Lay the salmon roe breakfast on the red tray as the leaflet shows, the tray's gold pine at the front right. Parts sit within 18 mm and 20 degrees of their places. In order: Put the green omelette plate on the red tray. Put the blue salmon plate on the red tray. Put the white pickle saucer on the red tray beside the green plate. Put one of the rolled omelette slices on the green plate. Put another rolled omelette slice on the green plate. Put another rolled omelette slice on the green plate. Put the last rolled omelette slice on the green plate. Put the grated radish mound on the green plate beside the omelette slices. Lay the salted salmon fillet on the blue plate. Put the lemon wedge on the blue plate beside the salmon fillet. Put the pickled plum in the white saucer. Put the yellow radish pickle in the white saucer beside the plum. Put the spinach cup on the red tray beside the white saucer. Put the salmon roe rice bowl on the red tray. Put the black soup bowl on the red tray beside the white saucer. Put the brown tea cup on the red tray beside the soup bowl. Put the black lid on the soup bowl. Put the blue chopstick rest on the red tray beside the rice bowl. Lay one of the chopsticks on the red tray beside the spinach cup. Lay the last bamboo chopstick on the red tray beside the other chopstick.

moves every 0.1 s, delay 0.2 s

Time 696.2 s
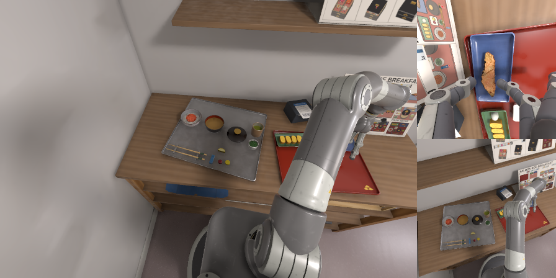C555 R666675379503599510477510403044t500465676i530625657m500533678r470624657e580573331

R486489499500498500500m500505500
R474490497500496500500
R463493496499489500500
R455497495498481500500
R448500495498475501500
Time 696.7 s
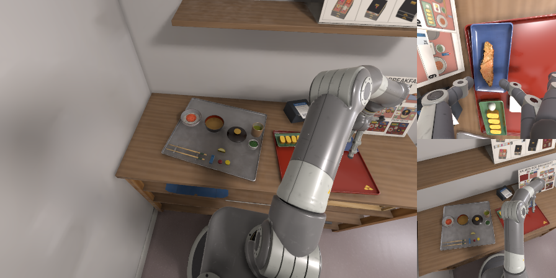C555 R657671378502599510483511402055t500460676i530625657m500538678r470624657e575567330

R444501495497472500500
R442501494497470500500
R441500494497470500500
R441500494497471500500
R441500494497471499500
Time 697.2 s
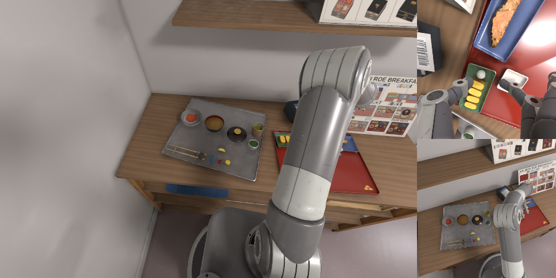C555 R627671375498600507534507406055t500460676i530625657m500538678r470624657e560553323

R441501494498470499500
R441501494498470499500
R442500494498471499500
R441500495498472499500
R441501494498476499500
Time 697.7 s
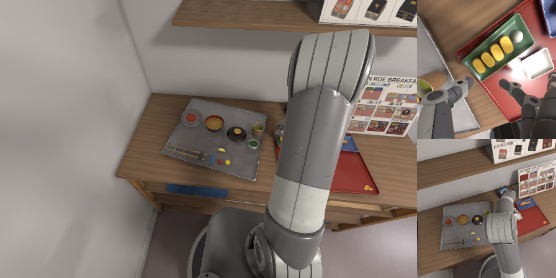C555 R594671371499600502580502440055t500460676i530625657m500538678r470624657e546541313

R442501494499482499500
R442501494499490500500
R442500494
R441501494
R441501493
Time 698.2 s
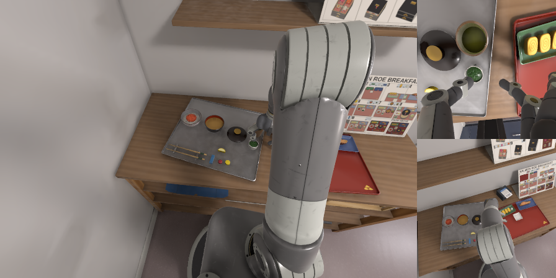C555 R561672368501600500595499470055t500460676i530625657m500538678r470624657e534535303

R442501493
R443500494
R447501495
R455502495
R468506496
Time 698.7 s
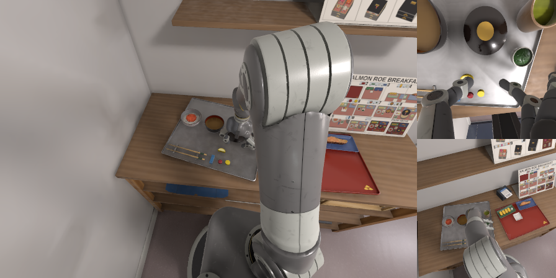C555 R529672365501600500595499470055t500460676i530625657m500538678r470624657e523533296

R481510498
R491509500
R498505500
hold
hold
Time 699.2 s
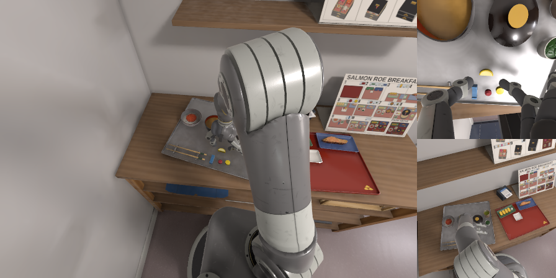C555 R516676364500600500595499470055t500460676i530624657m500538678r470624657e516535295

hold
R500504500
R500509500
R499515500
R499518500
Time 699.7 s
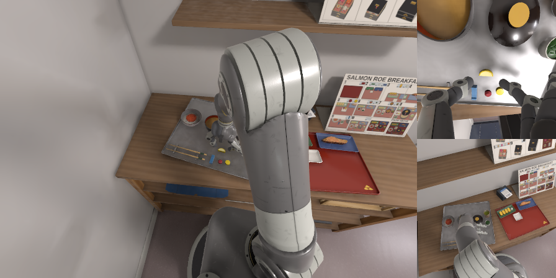C555 R516677364500600500595500470055t500460676i530624657m500538678r470624657e516535296

R500517500
R501513500
R500508500
R500504499
hold
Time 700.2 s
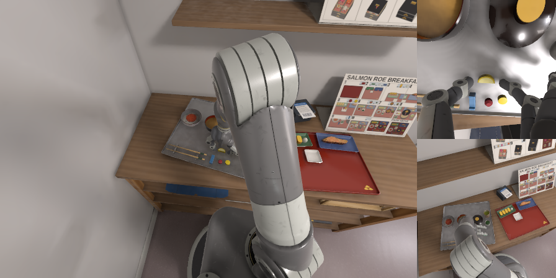C555 R516685364500600500595500470055t500460676i530624657m500538678r470624657e514539302

hold
Rt500504500m500496501
Rt500512500m500489501
hold
Rt500503500m500496500
Rt500504499i500497503m500493498r500497502
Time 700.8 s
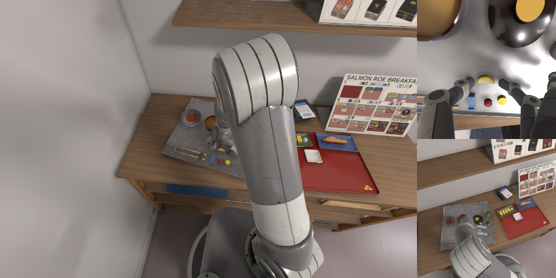C555 R516685364500600500595500470047t500465676i530624657m500535678r470624657e514539302

Rt500504499i500493506m500492498r500493506
Ri500493506r500492506
Ri500492506m500495499r500493506
Ri500492506r500492506
Ri500492505r500493505
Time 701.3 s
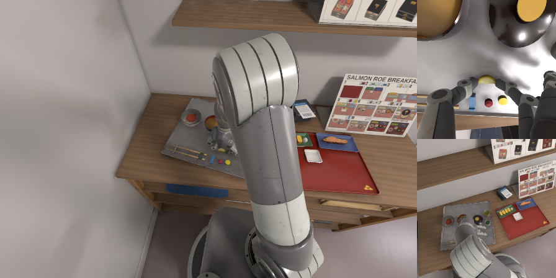C555 R516686364500600500595500470036t500469675i530618662m500529677r470617663e514539302

Ri500493505r500492505
R500501500i500494504r500494504
R500497500
R500490500
R502479500m500497500
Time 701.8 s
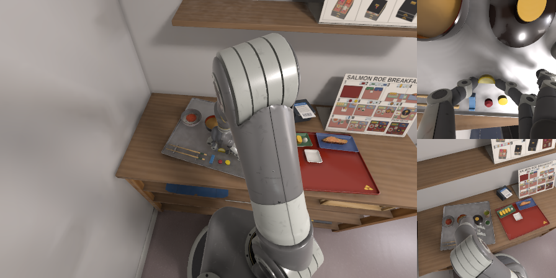C555 R516685364500600500595500470036t500469675i530608670m500529677r470607670e514539302

R508470500i500501499r500501499
R524468500t500502500i500502498r500502498
R541471501500499500500i500503498r500503498
R553480502499498500500t500503500m500496499
R558489502499498500500
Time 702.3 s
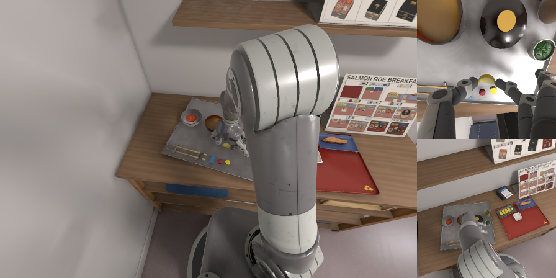C555 R524672364500600500595500470036t500470676i530608669m500529678r470607670e519533295

R559496502500497500500t500504499m500495499
R560499501500497500500t500504499i500498501m500494499r500498501
R561499502500498499500i500497502r500497502
R561500502500498499500t500504499i500497502
R561501501500497499500r500498501
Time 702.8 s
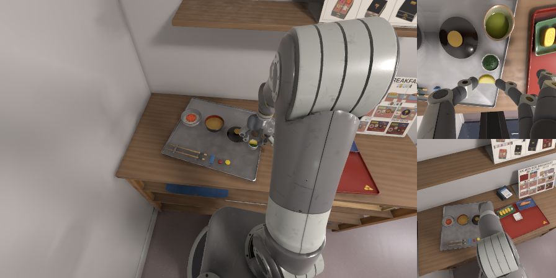C555 R556667364499600500597501475036t500470676i530609669m500529678r470608669e532531295

R561500502500497499500
R561500502500497500500
R561500502500497500500
R560500501500497499500
R560500501500498499500
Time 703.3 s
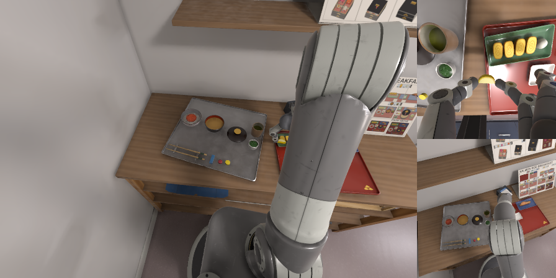C555 R590667365499600500598501481036t500470676i530606670m500529678r470606670e544535303

R561500502500498499500
R561500502501497500500
R560500501501497500500
R560499501501497499500
R561500502500497499500
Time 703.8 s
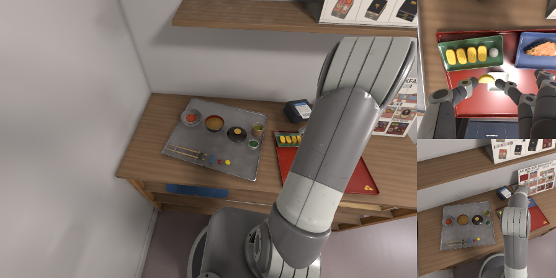C555 R624667366499600500599501486036t500470676i530606670m500529678r470606670e560543312

R561500502500498499500
R560501502501498499500
R559503501501497499500
R553509501
R544515501
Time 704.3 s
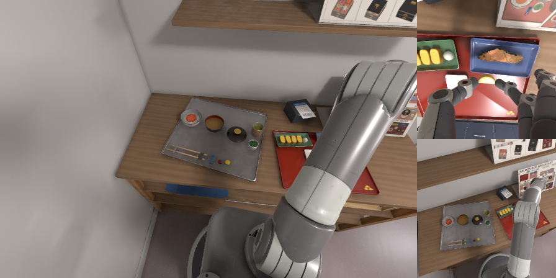C555 R658668367500600499600500492036t500470676i530606670m500529678r470606670e580556318

R526520501
R511521501
R502514501501499499500
R500506500i500499500
Rt500503499i500501499m500496499r500501500
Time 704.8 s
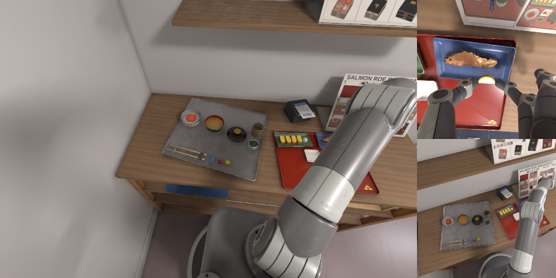C555 R675677367500600499600500493036t500470676i530606670m500529678r470606670e595571320

R499500500i500502498r500502499
Ri500503498r500503498
Ri500503498m500495499
R500501500500501500500
R500505500500502500500
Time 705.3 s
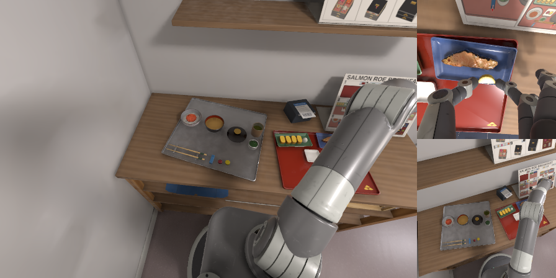C555 R674678367500600500600500494036t500470676i530608669m500529678r470608669e595571321

R499510500500502500500
R499512500
R500511500500501500500
R500508500
R500505500
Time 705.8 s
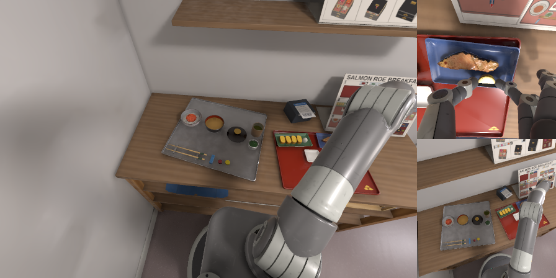C555 R674682367500600500600500491036t500470676i530609668m500529678r470609668e596573321

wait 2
Rt500502499m500496499r500501500
Rt500501500m500499500
Rt500499500m500501500r500499500
Rt500498500m500502500r500499500
Rt500496500m500504500
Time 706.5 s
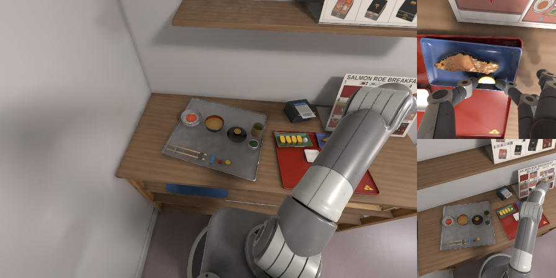C555 R674684367500600500600500491037t500469676i530609668m500529678r470610668e596574322

Rt500496500m500504500
hold
Rt500498500m500502500
hold
hold
hold
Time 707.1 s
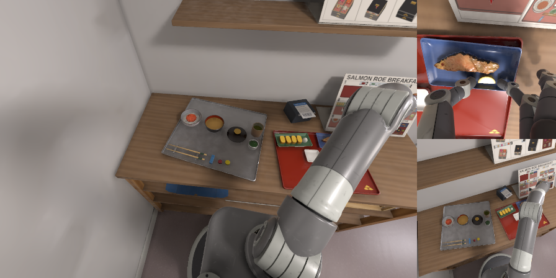C555 R674684367500600500600500491046t500465676i530609668m500534678r470609668e596574322

hold
R500499500
R500496500
R500493500i500505497r500505497
R499489500t500499500i500510493r500509494
R499488500i500511492r500510493
R500491500i500509493r500510493
R501495500i500506495r500507494
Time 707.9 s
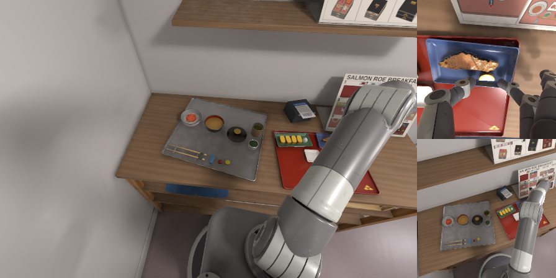C555 R674680367500600500600500491047t500464676i530616664m500534678r470615664e596573321

Ri500504497
Rr500502498
Ri500501499
hold
R499499500t500504500m500495500
R499494500t500505500
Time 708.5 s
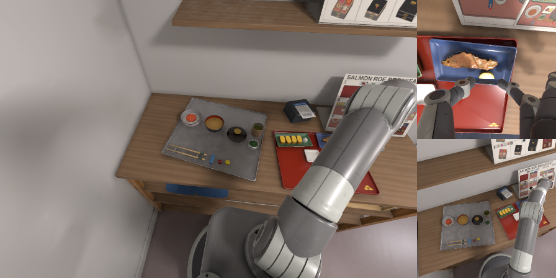C555 R674678367500600500600500491047t500464676i530624657m500534678r470624657e595572321

R497489499t500505500m500495500
R485487498t500505500m500495500
R471488497t500502499m500497499
R455491496t500504499i500495504m500493498r500495504
R445496493t500501500i500501500m500498500r500501500
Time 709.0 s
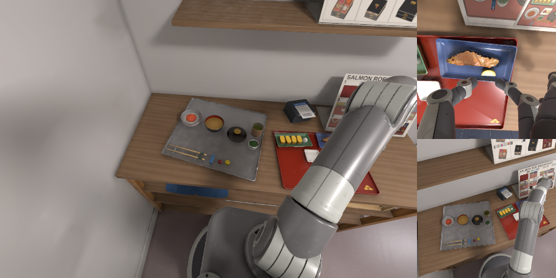C555 R671675367500600500600500490036t500469676i530624657m500529678r470624657e592568320

R439499492t500503499i500497503m500495499r500497503
R438500492t500501501i500503498m500501501r500503498
R438500493t500502500i500499501m500497500r500499501
R438500493t500500501i500502498m500502501r500502498
R438499492
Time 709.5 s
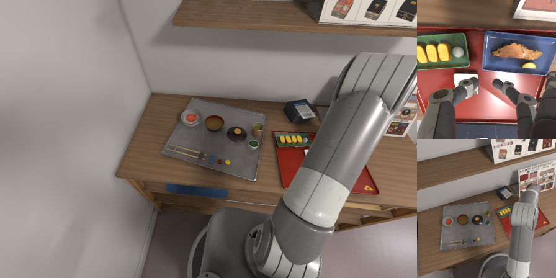C555 R642672363501600501600499491028t500472675i530623659m500523677r470623659e573550315

R437499492
R437500493
R438500493m500501500
R438500493
R438500492499498501500
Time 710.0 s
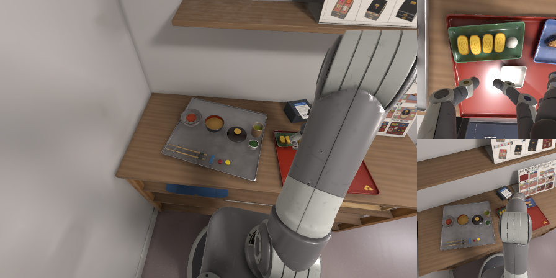C555 R607672359501600501600499490029t500472676i530625657m500525678r470625657e554537306

R438500492499492501500
R438500493500485501500
R438500493500478501500
R438500492499474500500
R438500492499472500500
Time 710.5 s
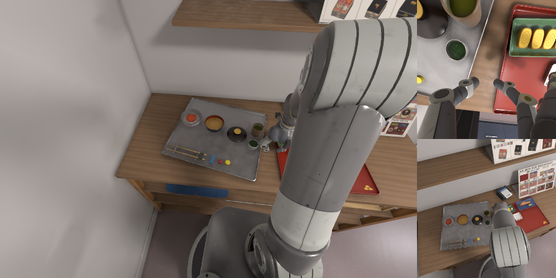C555 R572672355500600501600500503030t500472676i530625657m500525678r470625657e541530295

R438500492500472501500
R438500492500472501500
R440500493499473501500
R446500494499476501500
R455501495500481501500
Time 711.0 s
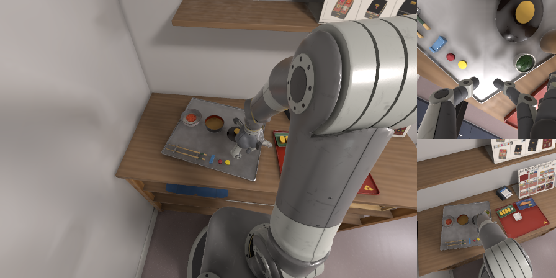C555 R537672351501600501585499553030t500472676i530625657m500525678r470625657e534528287

R467505496500488501500
R478509497500495501500
R489509499
R498505500500500501500
hold
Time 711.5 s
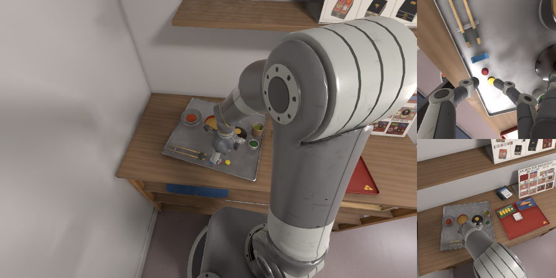C555 R514674348501600500564500577030t500472676i530625657m500525678r470625657e528529287

hold
R500500500
hold
R500501500
R500504500
R500509500
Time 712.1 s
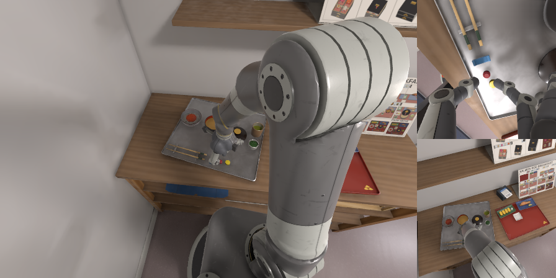C555 R514676348500600500564500577030t500472676i530625657m500525678r470625657e527529288

R500515500
R500519500
R500517500
R500513500
R500508500
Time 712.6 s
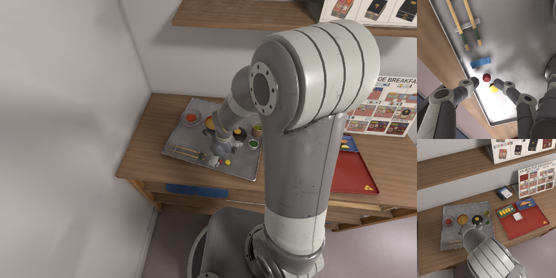C555 R513682348500600500564500577030t500472676i530625657m500525678r470625657e525532294

R501504500
hold
hold
Rt500505500m500496500
hold
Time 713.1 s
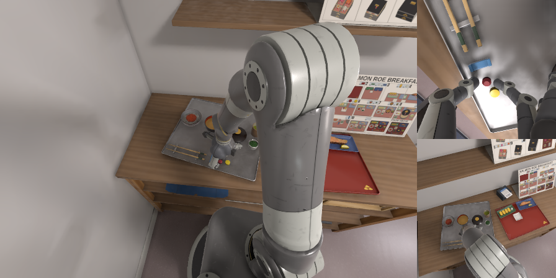C555 R513686349499600500564501577030t500472676i530625657m500525678r470625657e525533297

Rm500496500
Rt500505500m500496500
Rt500505500m500496500
Rt500505500m500496500
Rt500506500m500496501
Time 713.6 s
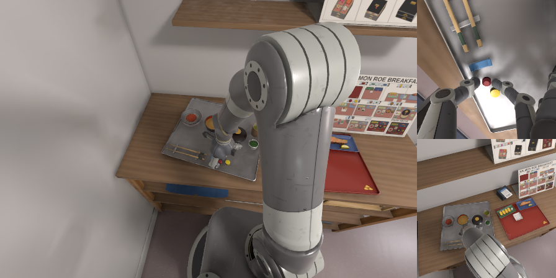C555 R513685348499600499564501577023t500475676i530625657m500520678r470625657e525533297

Rm500497500
Rt500502499m500499499
Rt500504498i500496504m500495498r500495504
Ri500493506r500493506
Ri500493506m500494498r500493506
Rt500505499i500493506r500492506
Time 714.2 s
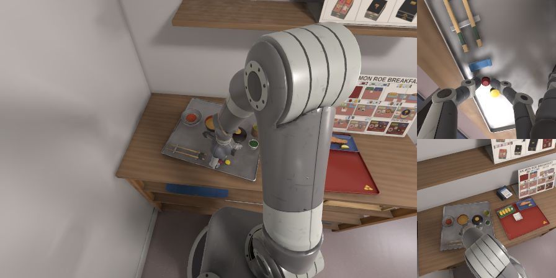C555 R513685348499600499564501577018t500476676i530624657m500518678r470624657e525533297

Ri500492506r500492506
Ri500494504m500496499r500492506
R501501500i500498502r500492505
R501496500i500497502
R503487500i500496502m500495498
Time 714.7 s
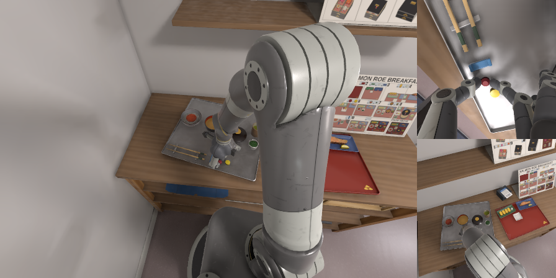C555 R513686348499600499564501577017t500477676i530612667m500517677r470612667e525533297

R506477500i500498501r500498501
R517474501500505500500i500498501
R531476502500513500500i500496502
R544483503500521499500
R552489504499528499500
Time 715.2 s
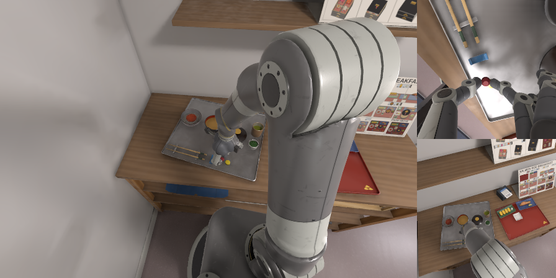C555 R517677349500600500567500574016t500478676i530609669m500517678r470606670e528529289

R556495504499533500500
R557498505500535500500
R558500504500535499500
R559500504500535499500
R558500504500535499500
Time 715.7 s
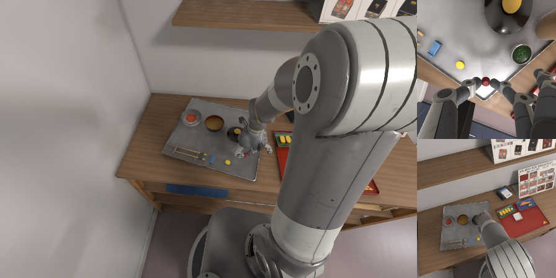C555 R546671350499600500596501528016t500478676i530605671m500517678r470605671e536527287

R558500504500535499500
R558500504500535499500
R559500504500535499500e508511523
R559501504500535500500e509513526
R558501504500534500500
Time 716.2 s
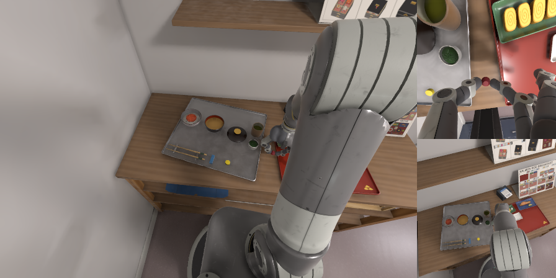C555 R578671352500600500592500461016t500478676i530605671m500517678r470605671e542531295

R557500503500533499500
R554500503500532499500
R549501503500527499500
R544503503501520499500
R533508502501512499500
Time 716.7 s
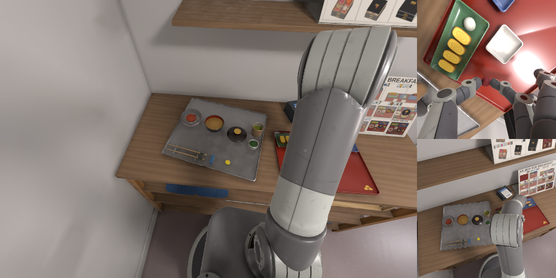C555 R610671354499600499548500412016t500478676i530605671m500517678r470605671e549539310

R520513501500506499500
R510513501
R503508501
R500503500
hold
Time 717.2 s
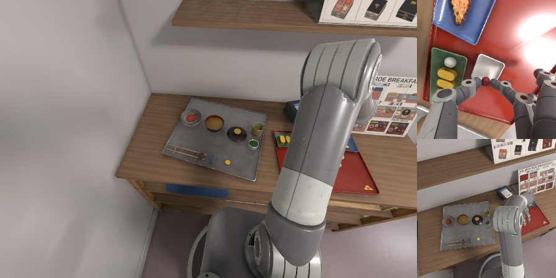C555 R626676355499600499527499404016t500478676i530605671m500517678r470605671e557548319

R500500500
hold
hold
R499505500
R499511499
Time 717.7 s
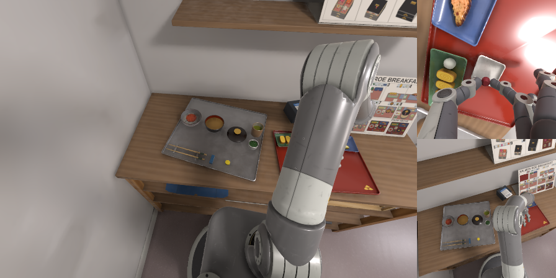C555 R626677355500600500528500404016t500478676i530605671m500517678r470605671e557548319

R499513499
R500511500
R500507500
R500504501
R500502500
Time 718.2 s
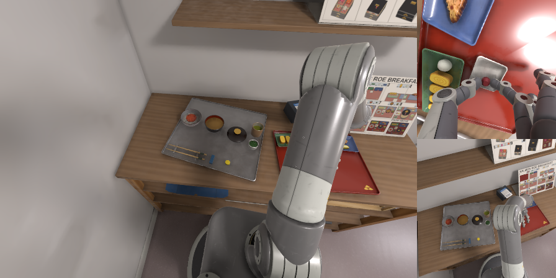C555 R626683355500600499528499404016t500478676i530605671m500517678r470605671e558550321

hold
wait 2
Rt500502499m500497499
Rt500501500m500499500
Rt500498500m500502500
Rt500497500m500503500
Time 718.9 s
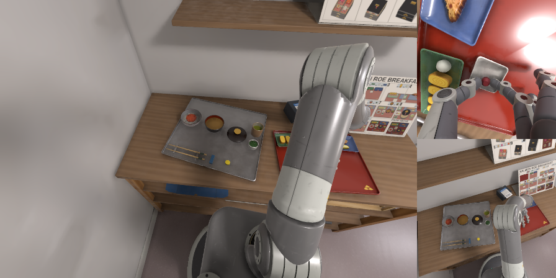C555 R626683355500600500528500404016t500478676i530605671m500517678r470605671e558550322

Rt500496500m500504500
hold
Rt500499500i500509495m500503500r500509495
Ri500509494m500502500r500509494
hold
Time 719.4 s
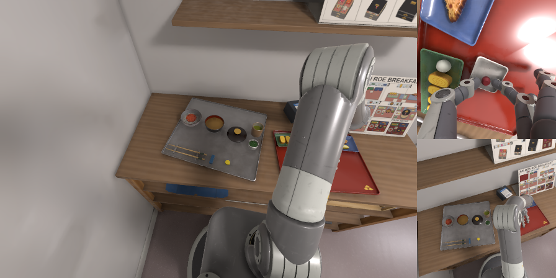C555 R626683355500600500528500404024t500474676i530605671m500521678r470605671e558550322

Ri500503498m500502500
hold
hold
R500498500t500499500
R500495500m500502501
R500491500m500501500
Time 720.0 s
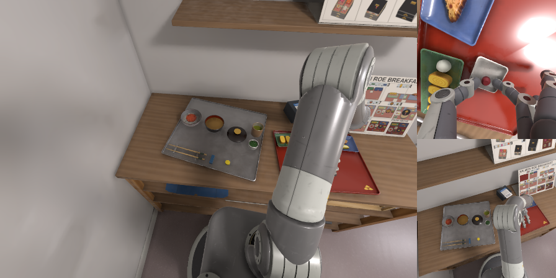C555 R626683355500600500528500404025t500474676i530615665m500522677r470614665e558550322

R499487500i500505496r500505497
R499488500i500507494r500507495
R500493500i500508494r500507494
Ri500506495r500505496
Rr500504497
